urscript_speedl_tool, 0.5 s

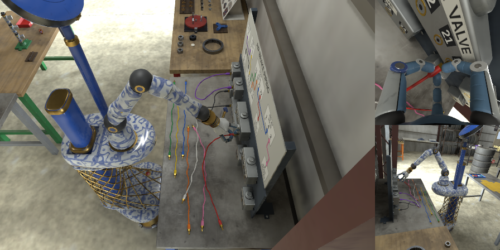R 209 1105 740, 67 74 0, 37 -34 -86, 15, tips 0 -15 132, 15 9 130, -13 7 132. Base. Camera 1305, -2 81 59, 100 3 0

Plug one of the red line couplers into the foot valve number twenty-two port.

speedl(in_tool([0.013, 0.009, 0.001, -0.03, 0.03, 0.01]), a=5)
rq_move(255)
set_thumb([0.000, 0.000, 0.000])
set_index([-0.004, -0.004, -0.002])
set_middle([0.003, 0.000, -0.001])
set_base([0.000, 0.000, 0.000])
